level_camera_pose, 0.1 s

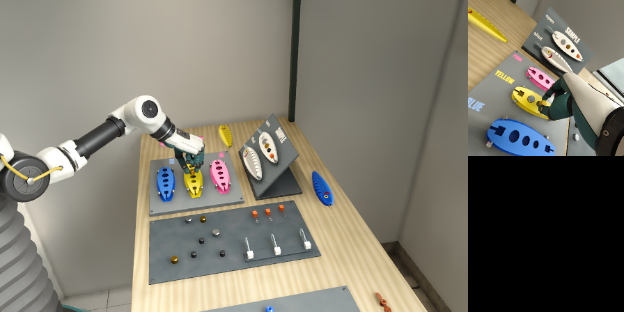R -141 597 889, 0 100 0, 99 0 16, 3, tips 15 34 125, 16 59 126, 7 45 65, -10 42 58, -22 41 52. Base. Camera 646, -2 53 85, 100 4 0
R465649472500600500599500516003t500500500i500500500m500500500r500500500l500500500 B500500500

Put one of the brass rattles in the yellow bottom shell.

R465650473500600500599500516000t500509498i501492497r500499500l501499501
